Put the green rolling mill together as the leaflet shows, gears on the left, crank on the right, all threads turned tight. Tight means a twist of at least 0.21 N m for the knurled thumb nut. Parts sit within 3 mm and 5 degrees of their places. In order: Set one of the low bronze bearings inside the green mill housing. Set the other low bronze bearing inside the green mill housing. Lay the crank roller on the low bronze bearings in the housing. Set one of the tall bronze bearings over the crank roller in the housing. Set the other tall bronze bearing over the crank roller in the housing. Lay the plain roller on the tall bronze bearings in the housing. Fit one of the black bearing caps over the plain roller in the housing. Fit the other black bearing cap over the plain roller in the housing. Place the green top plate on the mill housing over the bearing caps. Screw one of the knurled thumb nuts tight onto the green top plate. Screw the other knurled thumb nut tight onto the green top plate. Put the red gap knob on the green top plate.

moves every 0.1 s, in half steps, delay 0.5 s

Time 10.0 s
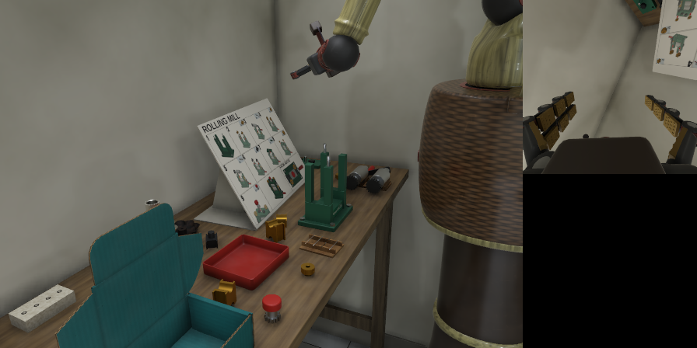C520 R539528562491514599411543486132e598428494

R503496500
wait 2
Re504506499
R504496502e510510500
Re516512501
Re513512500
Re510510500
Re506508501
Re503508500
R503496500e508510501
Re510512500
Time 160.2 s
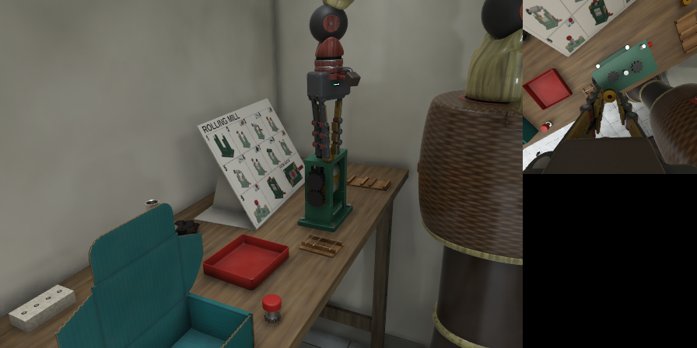C520 R538572489501600499594500535026e585410492

R499496506503612500513
R501496504503582500500
R501496504503550500500
R501496504503522500500
hold
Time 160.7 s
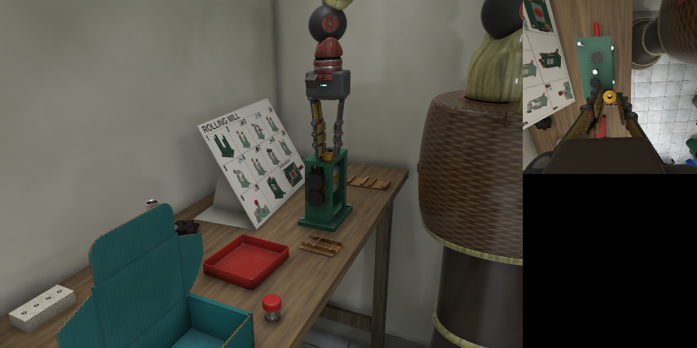C520 R538572489500600499575499434026e585410493

hold
hold
R504498499500500500500
hold
hold
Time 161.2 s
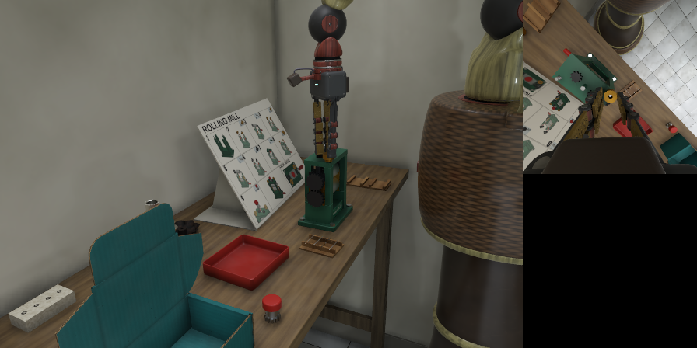C520 R537572490500600499530499405036e585410492

hold
R503496500500452500500
R503496500498402501500
R503496500498382501500
R504496502498380501500
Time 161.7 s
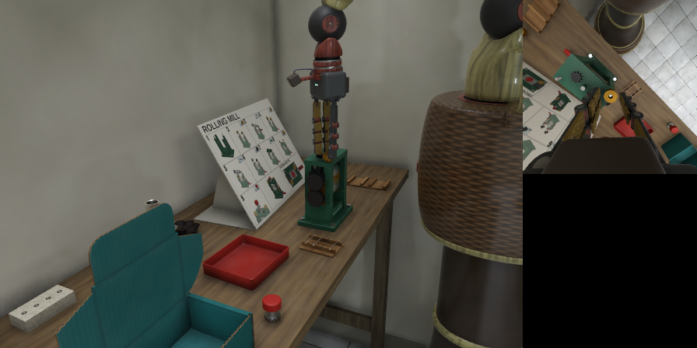C520 R537572490500600500530500405039e585410492

R503496500498380501500
R503498500498380501500
R503498500501380502500
R504496502501382502500
R503496500498382501500
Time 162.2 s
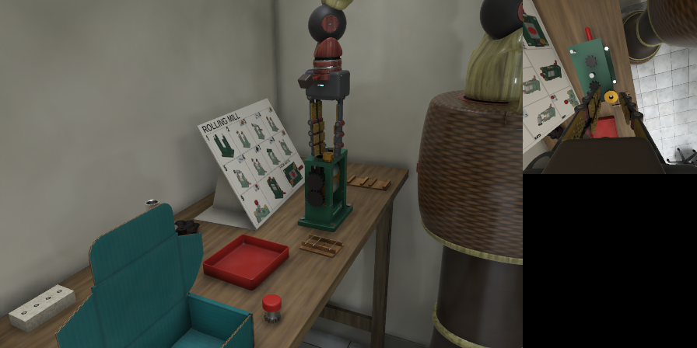C520 R537572490500600499589500454039e585410492

R503496500497380500500
R503498500500380500500
R501498502500380500500
R503496500498380501500
R503496500498380501500
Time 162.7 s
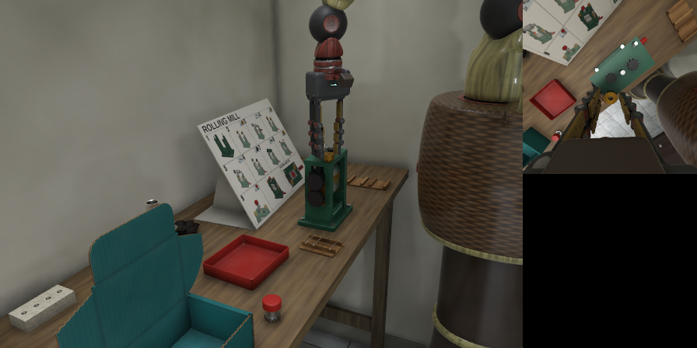C520 R537572490500600500581500558039e586410492

R504496502500382503500
R503496500500382500500
R503496500500380500500
R503498500498380501500
R504498502498380501500e490502500
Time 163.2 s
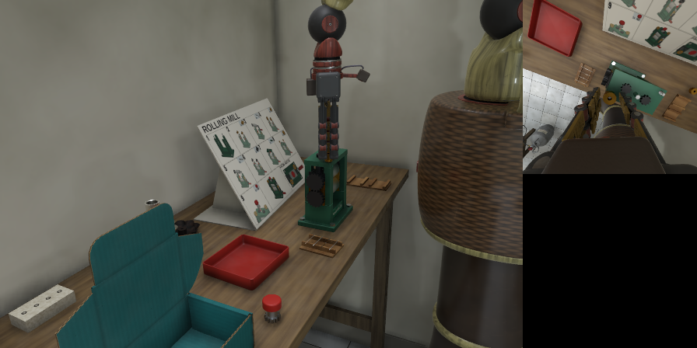C520 R537572490500600499484501599039e586410492

R504498502500380500500
R503498500500380500500
R503498500498380501500
R503496500498382501500
R504496502498382501476
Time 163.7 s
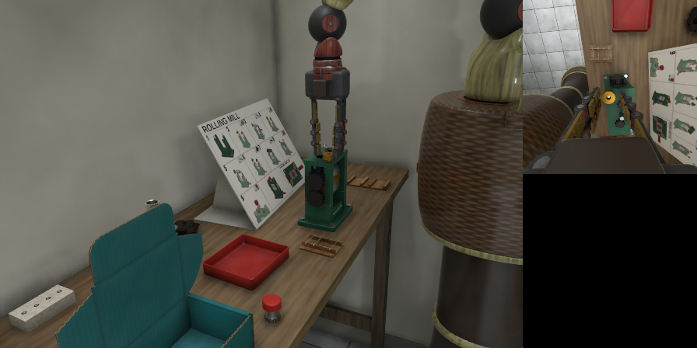C520 R537572490500600499405500531039e586410492

R503496500498380501500
R503496500500388503500
R503496500501430502500
R503496500500482500500
R503496500500544500500
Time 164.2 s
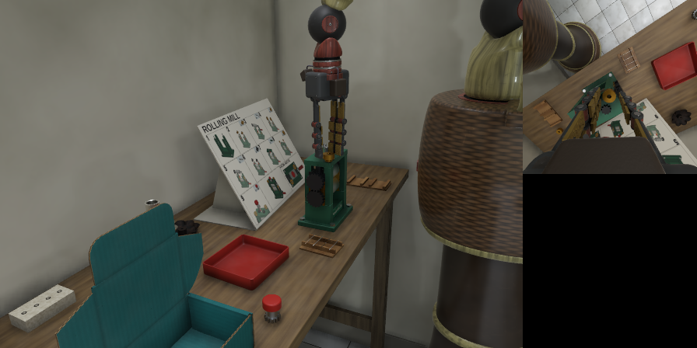C520 R537572490500600500429500429039e586410492

R503498500500590500500
R504498502500612500500
R503498500500618500500
R503498500500618500500
R502498499500618500500
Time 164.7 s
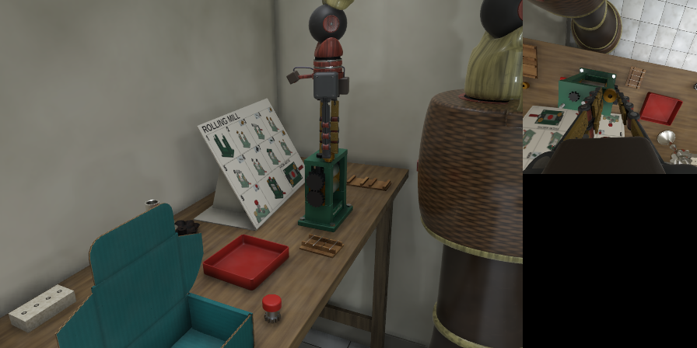C520 R537572490500600500462500407027e586410492

R502498499502618499500
R499498498500616500500
R499498498500616500500
R497498500500618500500
R497498500500618500500
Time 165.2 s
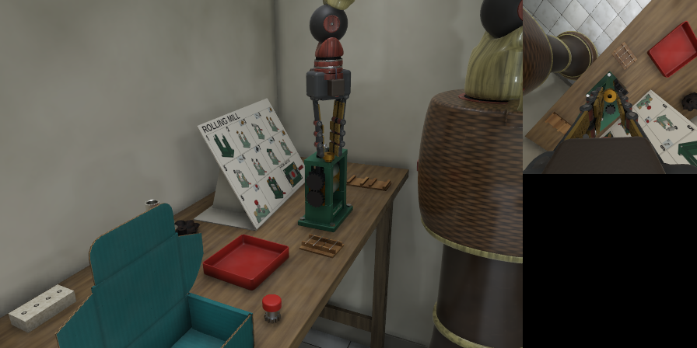C520 R538572490500600500401500488026e586410492

R496498501498618501500
R496498501500618503500
R496498501501616502500
R494498502501616502500
R494498502501618502500
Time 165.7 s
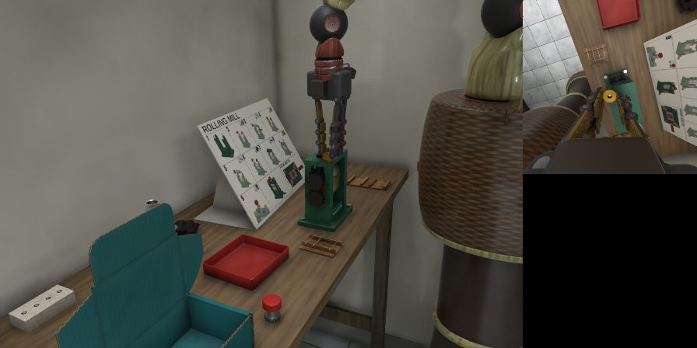C520 R538572490501600500442500582026e586411492

R495498504504618502500
R494498505504618502500
R496498505504616502500
R496498505503616500500
R498498507503618500500
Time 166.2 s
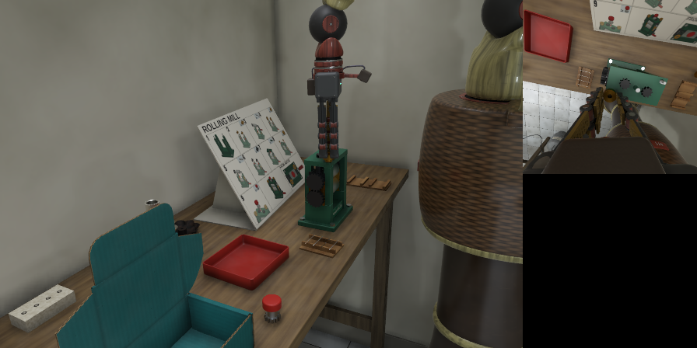C520 R538572489501600499544501590026e586411493

R498498507503618500500
R498498507503616500500
R500498507503616500500
R500498507503618500500
R502498506503612500513
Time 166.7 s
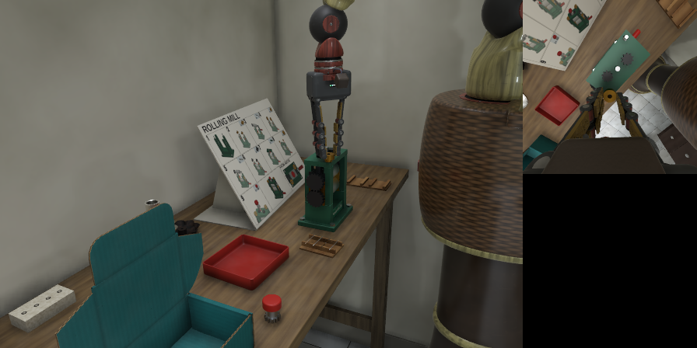C520 R538572489500600499600500503026e586411492

R502498506502582499500
R502498506502550499500
R504498505503522500500
R504498505503506500500
hold
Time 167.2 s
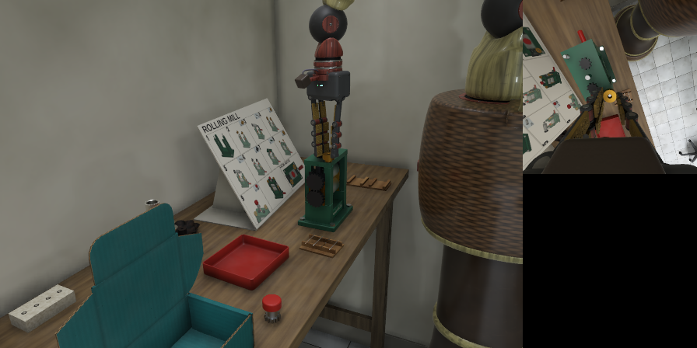C520 R537572489500600499551499414026e586411493

hold
hold
hold
hold
hold
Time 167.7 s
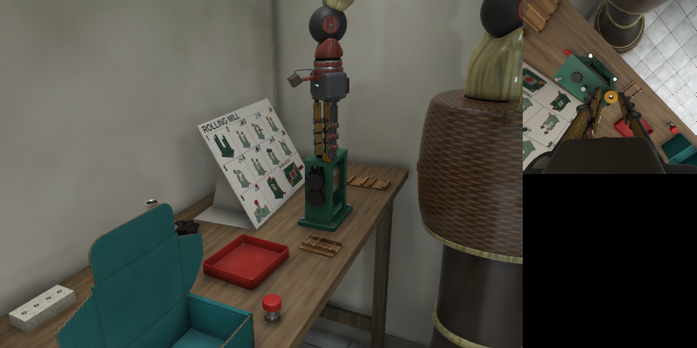C520 R537573490500600499530499405039e586411493

R501496502500454500500
R503496500498408501500
R503498500498388501500
R503498500500386500500
R503496500500386500500
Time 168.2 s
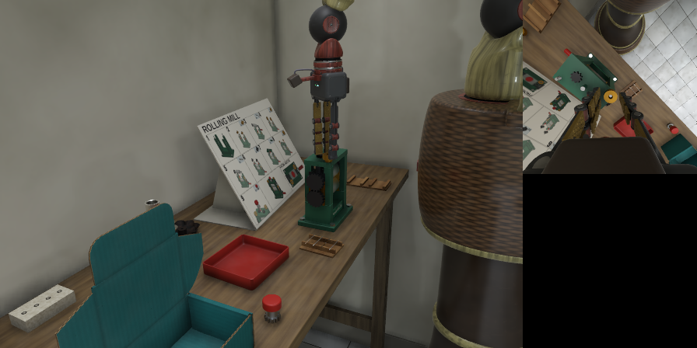C520 R537572490500600500531500405039e586411492

R503496500498386501500
R504496502498386501500
R504498502500386500500
R503498500500386500500
R503498500498386501500
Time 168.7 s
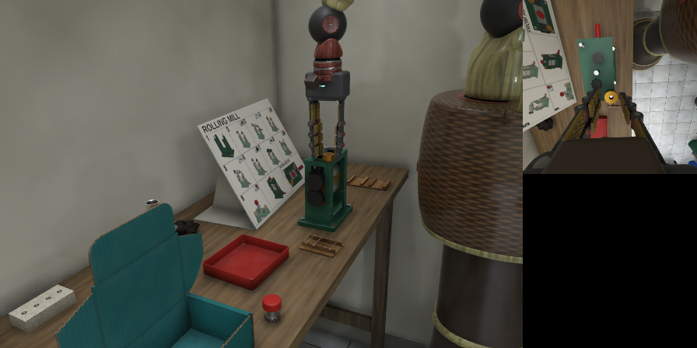C520 R537572490500600500595500470039e586411492

R503496500498388501500
R504496502500388500500
R504496502500386500500
R503498500500386500500
R503498500498386501500
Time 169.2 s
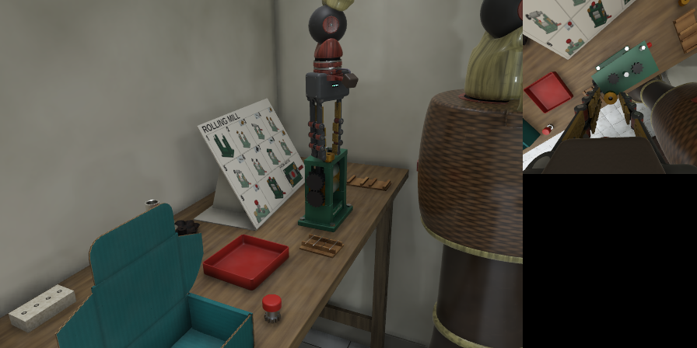C520 R537572490500600500573500568039e587411492

R503498500498386501500
R503496500498386501500
R503496500500386500500
R503496500501386502500
R501496502500386503476
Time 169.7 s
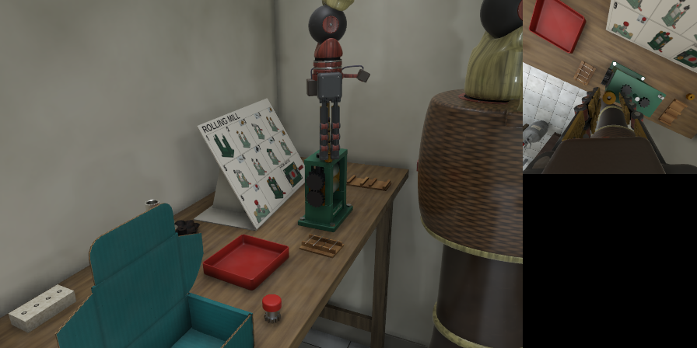C520 R537573490500600500478500598039e587411492

R503496500498386501500
R503496500500394500500
R503498500500434500500
R503498500500484500500
R500496500500544500500
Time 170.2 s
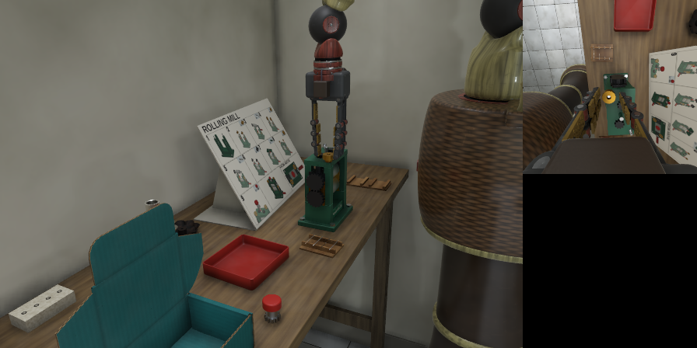C520 R537572490500600500404500529039e587411492

R500496500500590500500
R498496501501614502500
R498496501501618502500
R498496501501618502500
R498496501501618502500
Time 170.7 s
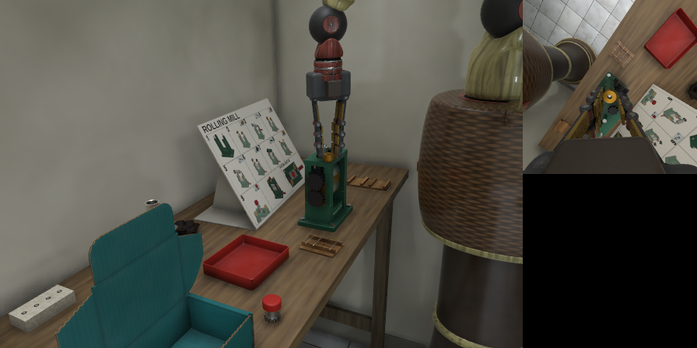C520 R538572490501600500400501493026e587411492

R498496501501620502500
R498496501501620502500
R497496502501618502500
R497496502501618502500
R497496502501618502500
